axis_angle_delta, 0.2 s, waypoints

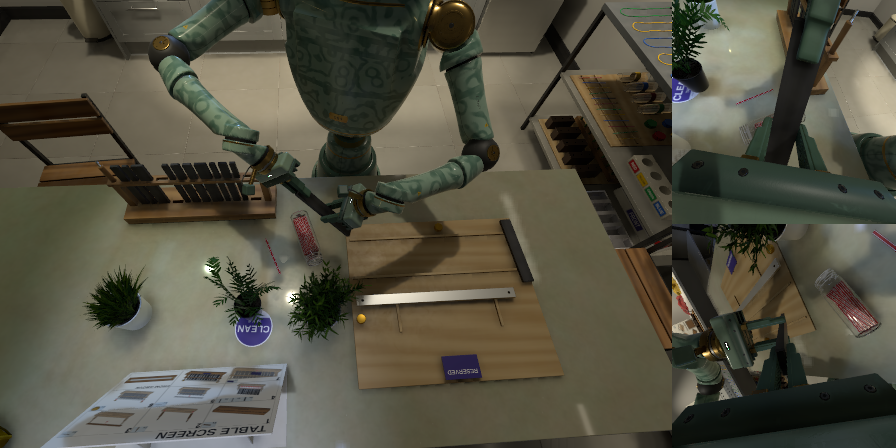R 453 11 268, -4 68 -73, 7 -73 -68, 9. L 451 78 201, 6 -73 -68, -100 -7 0, 33. Base. Camera 899 243 1013, -46 -14 -88, -34 94 2

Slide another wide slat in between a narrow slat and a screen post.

right position: 0.0 0.0 0.0; rotation: 0.37 -0.19 -0.91 0.1; gripper: 0.0
left position: 0.0 -0.1 0.0; gripper: 4.8
base: 0.0 0.0 0.0
